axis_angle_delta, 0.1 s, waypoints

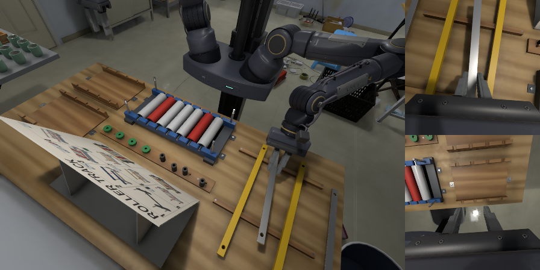R 423 -382 1063, 0 0 -100, 3 -100 0, 45. L 496 362 865, 49 6 -87, 13 -99 0, 17. Camera 878 279 1372, -57 -27 -77, -50 86 7

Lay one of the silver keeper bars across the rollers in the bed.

right position: 0.0 0.0 0.0; rotation: 0.99 -0.12 0.01 0.9
left position: 0.6 -4.5 4.6; rotation: 0.00 0.01 1.00 12.8; gripper: 0.0
